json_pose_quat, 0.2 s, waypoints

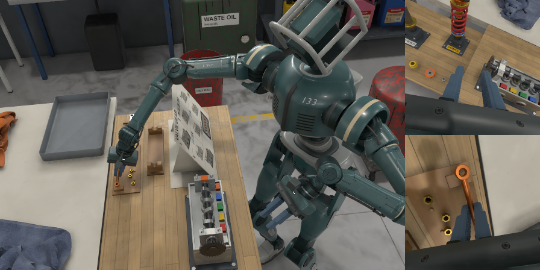R 602 -444 56, 31 -20 -93, 78 -51 37, 8. L 463 227 333, 72 -26 -64, -34 -94 0, 29. Base. Camera 968 645 1257, -43 -59 -68, -78 63 -5
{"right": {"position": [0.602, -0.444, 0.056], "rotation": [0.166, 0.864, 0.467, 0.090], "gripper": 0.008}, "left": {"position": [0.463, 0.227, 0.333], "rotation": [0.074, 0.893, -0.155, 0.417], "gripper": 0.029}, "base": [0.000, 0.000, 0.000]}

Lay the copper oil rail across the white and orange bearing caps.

{"right": {"position": [0.625, -0.400, 0.078], "rotation": [0.166, 0.864, 0.467, 0.089], "gripper": 0.000}, "left": {"position": [0.464, 0.228, 0.333]}}
